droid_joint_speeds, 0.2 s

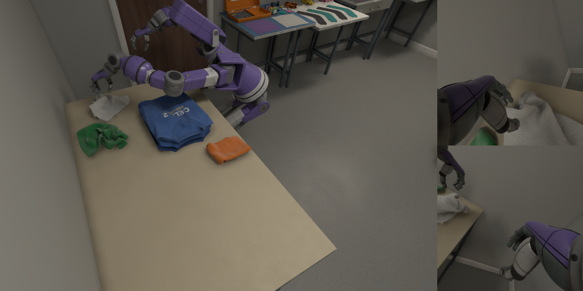R joints 153 73 -87 129 -111 76 -122, 527 -243 968, 26 1 -97, 97 0 26, 46, tips 15 17 124, 21 77 126, 4 78 126, -13 78 122. L joints 137 28 -82 66 75 -64 24, 739 108 927, 11 -2 -99, -95 29 -11, 38, tips 15 -22 124, 21 -74 125, 4 -76 125, -13 -75 121. Torso joints 223. Base. Camera 461 1342 1697, -19 -66 -73, -97 26 2

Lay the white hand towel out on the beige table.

[0.00, 0.00, 0.00, 0.00, 0.00, 0.00, 0.00, 0.52, 0.000, 0.000, 0.000, 0.000, 0.000, 0.000, 0.000, 0.000, 0.000, 0.000, 0.000, 0.000, -0.23, -0.16, 0.11, -0.48, 0.31, 0.08, -0.80, 0.62, 0.000, 0.017, 0.004, 0.000, -0.008, 0.004, 0.000, -0.005, 0.004, 0.000, 0.007, 0.000, 0.000, 0.000, 0.000, 0.00]
